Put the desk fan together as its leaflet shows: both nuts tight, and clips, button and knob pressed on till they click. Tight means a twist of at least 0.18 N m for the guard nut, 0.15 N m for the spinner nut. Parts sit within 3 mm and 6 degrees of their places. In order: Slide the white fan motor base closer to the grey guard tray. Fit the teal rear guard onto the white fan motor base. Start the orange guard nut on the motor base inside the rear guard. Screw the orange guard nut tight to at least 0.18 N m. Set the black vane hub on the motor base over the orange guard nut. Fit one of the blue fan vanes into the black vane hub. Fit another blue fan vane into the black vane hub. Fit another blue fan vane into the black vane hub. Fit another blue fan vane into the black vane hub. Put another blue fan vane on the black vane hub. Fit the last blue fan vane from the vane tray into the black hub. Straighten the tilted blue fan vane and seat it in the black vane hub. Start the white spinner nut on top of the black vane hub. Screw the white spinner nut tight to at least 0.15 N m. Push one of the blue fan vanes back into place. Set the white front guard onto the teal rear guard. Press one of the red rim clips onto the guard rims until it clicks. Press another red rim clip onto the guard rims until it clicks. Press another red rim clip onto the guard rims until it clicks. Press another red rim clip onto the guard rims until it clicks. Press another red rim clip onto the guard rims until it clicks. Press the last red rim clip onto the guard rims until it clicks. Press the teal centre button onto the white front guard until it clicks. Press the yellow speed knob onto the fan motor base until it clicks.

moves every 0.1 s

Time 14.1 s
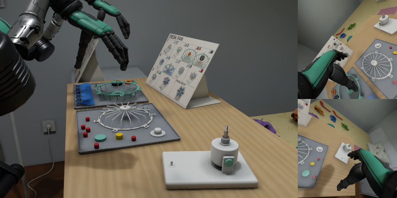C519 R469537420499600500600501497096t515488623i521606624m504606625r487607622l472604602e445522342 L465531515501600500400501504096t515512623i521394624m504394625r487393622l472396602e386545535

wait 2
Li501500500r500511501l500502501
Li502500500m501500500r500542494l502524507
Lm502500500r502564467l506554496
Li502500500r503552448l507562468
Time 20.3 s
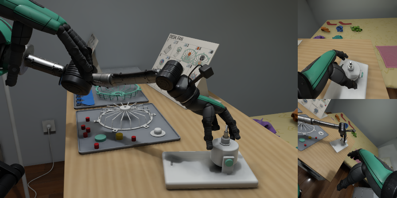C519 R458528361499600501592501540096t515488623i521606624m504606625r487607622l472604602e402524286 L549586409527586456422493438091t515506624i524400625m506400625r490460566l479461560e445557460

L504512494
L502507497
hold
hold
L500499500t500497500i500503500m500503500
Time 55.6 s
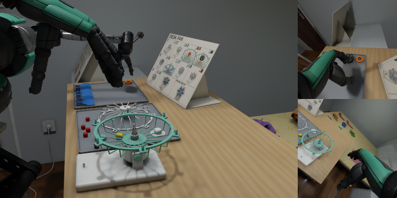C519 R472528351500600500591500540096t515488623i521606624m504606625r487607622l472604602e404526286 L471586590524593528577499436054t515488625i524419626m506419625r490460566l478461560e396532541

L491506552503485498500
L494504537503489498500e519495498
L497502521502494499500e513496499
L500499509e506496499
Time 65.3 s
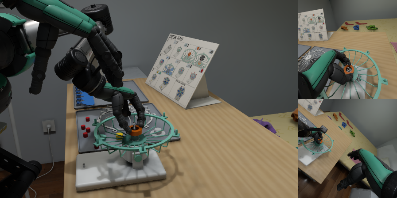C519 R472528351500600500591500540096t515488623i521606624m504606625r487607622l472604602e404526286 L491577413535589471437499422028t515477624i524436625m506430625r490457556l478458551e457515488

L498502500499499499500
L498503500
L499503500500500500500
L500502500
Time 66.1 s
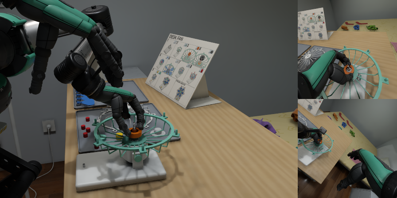C519 R472528351500600500591500540096t515488623i521606624m504606625r487607622l472604602e404526286 L490579413535589471437499422028t515476624i524436625m506430625r490457556l478458551e457516488

L500502500
L499502500
L499502500
L499503500
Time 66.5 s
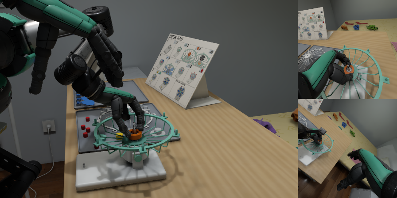C519 R472528351500600500591500540096t515488623i521606624m504606625r487607622l472604602e404526286 L490580413535589471437499422026t515475624i524436625m506430625r490457556l478458551e457517488

L500504500
L500499500t500490498i499504499m500510497
hold
Lt500491498i499503499m500507498
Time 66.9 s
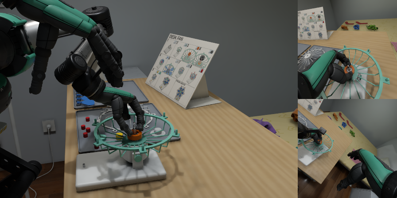C519 R472528352500600500591500540096t515488623i521606624m504606625r487607622l472604602e404526286 L490579413535589471437499422022t516471623i523437625m506431625r490457556l478458551e457517488

Lt500492499i499503499m500507498
hold
hold
L502501500500522500500t500490497i499505498m500509497
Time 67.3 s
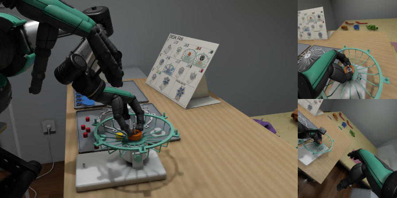C519 R472528351500600500591500540096t515488623i521606624m504606625r487607622l472604602e404526286 L490579413534589470435499424022t516470624i523436625m506430626r490457556l478458551e457517488

L504501500500544500500t500488496i499506498m500510497e477497551
L503501501500555500500e467499562
L503502501500556500500
L502502500500550500500e471503539
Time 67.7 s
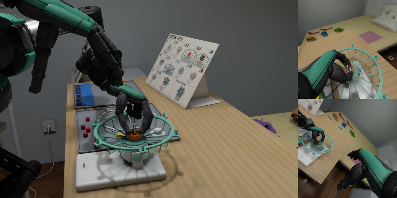C519 R472528352500600500591500540096t515488623i521606624m504606625r487607622l472604602e404526286 L491579413507589455402498480021t517470623i523437624m506431625r490457556l478458551e446517510

L502502499500543499500e480493522
L501502499500538500500
L501502499500533500500
L501502499499530500500
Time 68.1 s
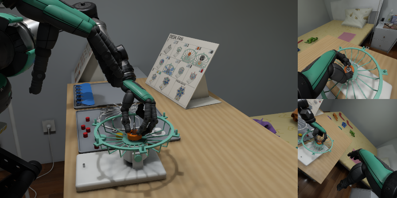C519 R472528351500600500591500540096t515488623i521606624m504606625r487607622l472604602e404526286 L491579413481589458408499539021t518470623i523437625m506431625r490457556l478458551e441514516

L501501498499528500500e504515501
L501501498500528500500e508531500
L501501497500533500500e513545494
L501501497500539500500e518548484
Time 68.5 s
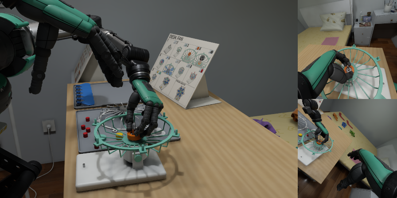C519 R472528352500600500591500540096t515488623i521606624m504606625r487607622l472604602e404526286 L492579412466589471433499574021t518471623i523438624m506432625r490457556l478458551e444525515

L501501497499545501500
L501501497499551501500
L500501496499555501500
L499501496499556501500e530505430
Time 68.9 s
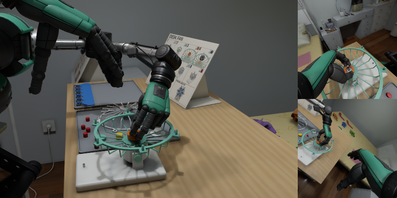C519 R472528351500600500592500540096t515488623i521606624m504606625r487607622l472604602e404526286 L492580412454589501499499600021t518471623i523437624m507432625r490457556l478458551e455537497

L499501496499557501500t498489497i500504499m499508497e523498421
L498501496500557500500t498497499i500498500m500502499r500500503l500501501e515495416
L497500497499548499500t497508501i500489501m500495500r500504505l501501504e506495431
L500500501500489500500t496513501i500485501m500491500r500501507l501502508
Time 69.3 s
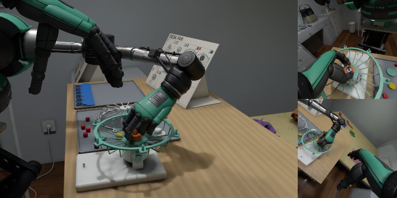C519 R472528351500600500591500540096t515488623i521606624m504606625r487607622l472604602e404526286 L491580411466590528561499579028t519474624i523431625m506429625r490459559l478459553e461535466

R500499501 Lt496514501m500490500r500501504l501502507
Lt495512500m500494500r500500502
Lt498505500m500498500r500500502
L500499498t499500500r500500502
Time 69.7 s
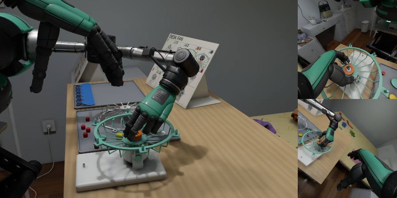C519 R472528352500600500591500540096t515488623i521606624m504606625r487607622l472604602e404526286 L492580412459589518539499592049t514486624i523423626m506422625r490459563l479461559e461537477

Lt501493500i500504500m500503500r500501503
Li500505500m500505500r500501502
Li500505500
Lt500496500i500505500m500505500
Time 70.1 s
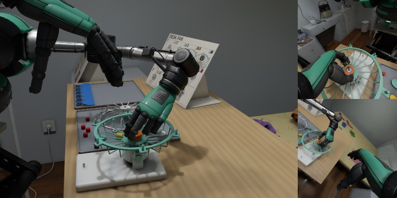C519 R472528352500600500591500540096t515488623i521606624m504606625r487607622l472604602e404526286 L492580412459589518539499592039t515480624i523427626m506426625r490460566l479461559e461537477

Lt500496500i500505500m500505500
Li500505500
Lt500496500i500506500m500505500
Lt500501500i500506500m500499500
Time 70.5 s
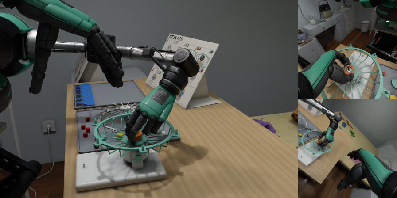C519 R472528351500600500591500540096t515488623i521606624m504606625r487607622l472604602e404526286 L492580412459589518539499592030t515477624i523434626m506430626r490460566l479461559e461537477

Li500506500m500499500
Li500506500
Li500506500
Lt500492499i500503499m500504499
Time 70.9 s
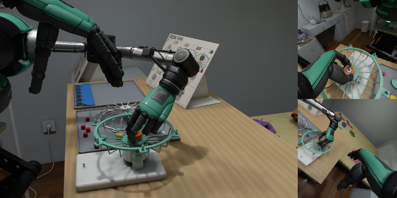C519 R472528351500600500591500540096t515488623i521606624m504606625r487607622l472604602e404526286 L492580412459589518539499592029t515478624i524439626m506429625r490460566l479461559e461537477

Lt501485497i499506497m500507498r500500497l500500498
Lt501485497m500507498l501500497
Lt501485496i498508497m500508497r500500497
Lt501485496i498509497m500509497r500500497l501499497
